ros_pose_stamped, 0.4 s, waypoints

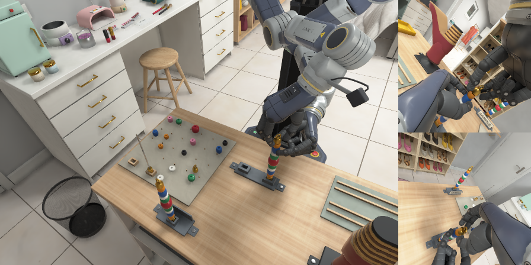R 562 129 194, 0 0 -100, 67 -75 0, 23, tips 15 28 124, 24 66 126, 6 65 125, -10 40 66, -21 39 59. L 558 130 155, 78 -60 -18, -61 -79 0, 5, tips 16 -34 124, 16 -63 125, 7 -45 63, -10 -43 56, -22 -41 51. Base. Camera 992 237 652, -55 -45 -71, -55 83 -9
right_pose: {position: {x: 0.5618, y: 0.1287, z: 0.1938}, orientation: {x: -0.934, y: -0.356, z: 0.001, w: 0.002}}
right_gripper: {position: 0.0225}
right_thumb: {thumb_x: 0.0151, thumb_y: 0.0282, thumb_z: 0.1244}
right_index: {index_x: 0.0239, index_y: 0.0659, index_z: 0.1256}
right_middle: {middle_x: 0.0058, middle_y: 0.0655, middle_z: 0.1252}
right_ring: {ring_x: -0.0098, ring_y: 0.0401, ring_z: 0.0657}
right_little: {little_x: -0.0214, little_y: 0.0390, little_z: 0.0590}
left_pose: {position: {x: 0.5581, y: 0.1297, z: 0.1553}, orientation: {x: 0.727, y: -0.245, z: 0.608, w: 0.207}}
left_gripper: {position: 0.0051}
left_thumb: {thumb_x: 0.0159, thumb_y: -0.0337, thumb_z: 0.1242}
left_index: {index_x: 0.0158, index_y: -0.0627, index_z: 0.1249}
left_middle: {middle_x: 0.0066, middle_y: -0.0450, middle_z: 0.0630}
left_ring: {ring_x: -0.0102, ring_y: -0.0429, ring_z: 0.0561}
left_little: {little_x: -0.0218, little_y: -0.0413, little_z: 0.0508}
base: {forward: 0.0000, left: 0.0000, turn_left: 0.000}

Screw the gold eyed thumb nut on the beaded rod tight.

right_pose: {position: {x: 0.5615, y: 0.1284, z: 0.1940}, orientation: {x: -0.756, y: -0.654, z: -0.001, w: 0.002}}
right_gripper: {position: 0.0224}
right_thumb: {thumb_x: 0.0153, thumb_y: 0.0279, thumb_z: 0.1244}
right_index: {index_x: 0.0240, index_y: 0.0660, index_z: 0.1256}
right_middle: {middle_x: 0.0058, middle_y: 0.0662, middle_z: 0.1252}
right_ring: {ring_x: -0.0098, ring_y: 0.0401, ring_z: 0.0656}
right_little: {little_x: -0.0211, little_y: 0.0391, little_z: 0.0590}
left_pose: {position: {x: 0.5580, y: 0.1296, z: 0.1551}, orientation: {x: 0.727, y: -0.245, z: 0.607, w: 0.207}}
left_gripper: {position: 0.0000}
left_thumb: {thumb_x: 0.0164, thumb_y: -0.0476, thumb_z: 0.1195}
left_index: {index_x: 0.0178, index_y: -0.0490, index_z: 0.1208}
left_ring: {ring_x: -0.0097, ring_y: -0.0417, ring_z: 0.0565}
left_little: {little_x: -0.0210, little_y: -0.0405, little_z: 0.0513}
base: {forward: -0.0001, left: -0.0001, turn_left: 0.000}
